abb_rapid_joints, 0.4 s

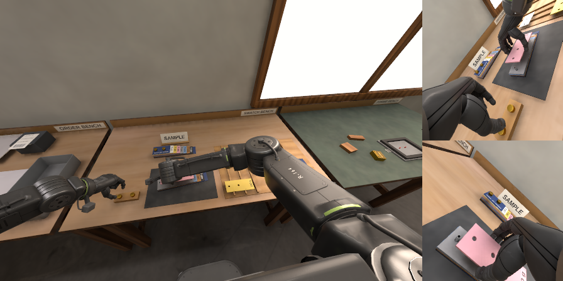R joints 71 5 -102 87 34 -72 93, 501 104 52, -1 5 -100, 100 8 -1, 52, tips 13 6 104, 17 71 105, 3 71 105, -11 71 103, -23 67 92. L joints 94 80 -122 119 63 -29 20, 442 299 95, 0 -1 -100, -86 50 0, 17, tips 13 -19 104, 13 -60 105, 5 -37 63, -8 -34 56, -18 -33 51. Torso joints 796. Base. Camera 134 -11 624, 70 -13 -71, -17 -98 0
T_ROB_R: MoveAbsJ [71.3,4.6,-101.5,86.9,33.6,-71.7,93.2], vmax, fine, tool0;
T_ROB_R: g_MoveTo 52.3;
T_ROB_R: Set_thumb [13.2,6.3,104.5];
T_ROB_R: Set_index [17.4,71.1,105.4];
T_ROB_R: Set_middle [3.4,71.4,105.1];
T_ROB_R: Set_ring [-10.7,71.0,102.6];
T_ROB_R: Set_little [-23.1,67.0,91.5];
T_ROB_L: MoveAbsJ [94.1,80.4,-122.1,118.7,63.0,-29.2,20.4], vmax, fine, tool0;
T_ROB_L: g_MoveTo 16.5;
T_ROB_L: Set_thumb [12.8,-19.0,104.5];
T_ROB_L: Set_index [12.9,-59.7,105.2];
T_ROB_L: Set_middle [5.4,-36.7,62.8];
T_ROB_L: Set_ring [-8.4,-33.6,55.8];
T_ROB_L: Set_little [-18.0,-32.7,50.6];
Set_torso [796.3];
Set_base [0.0,0.0,0.0];

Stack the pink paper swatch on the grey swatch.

T_ROB_R: MoveAbsJ [69.9,0.8,-101.1,83.5,33.0,-72.1,93.6], vmax, fine, tool0;
T_ROB_R: g_MoveTo 37.3;
T_ROB_R: Set_thumb [12.1,10.3,104.5];
T_ROB_R: Set_index [17.3,68.8,105.4];
T_ROB_R: Set_middle [3.4,70.6,105.5];
T_ROB_R: Set_ring [-10.7,70.3,102.6];
T_ROB_R: Set_little [-23.1,66.9,91.5];
T_ROB_L: MoveAbsJ [94.1,80.4,-122.1,118.7,62.9,-29.2,20.5], vmax, fine, tool0;
T_ROB_L: Set_thumb [13.0,-19.2,104.5];
T_ROB_L: Set_index [12.8,-59.7,105.2];
T_ROB_L: Set_middle [4.5,-36.7,62.4];
T_ROB_L: Set_ring [-8.4,-33.6,56.0];
T_ROB_L: Set_little [-17.7,-32.7,50.7];
